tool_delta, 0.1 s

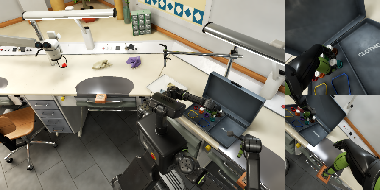R 496 989 526, -1 100 0, 63 0 78, 96, tips 15 -12 123, 21 106 124, 4 106 125, -13 107 122, -28 104 102. L 471 1174 899, -1 100 0, -77 0 -64, 20, tips 15 -28 124, 24 -62 125, 7 -65 126, -10 -43 56, -22 -42 51. Base. Camera 1235, -4 71 70, 100 6 0

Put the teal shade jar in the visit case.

R500500500 L500500502500500500485t501486496i499505498m499508497r500500500l501501501 B500500500
